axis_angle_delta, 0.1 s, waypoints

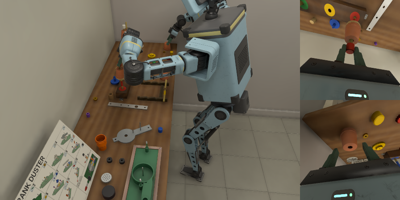R 530 -395 892, 43 19 -88, -41 91 0, 74. L 509 295 1065, 40 17 -90, -40 91 -1, 25. Base. Camera -331 1301 1877, 40 -64 -65, -86 -51 -2

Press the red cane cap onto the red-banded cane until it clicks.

right position: 0.2 0.1 -2.6; rotation: 0.54 0.32 -0.78 0.7
left position: -0.1 0.1 -0.3; rotation: -0.06 0.98 -0.17 2.0; gripper: 0.0
base: 0.0 0.0 0.0
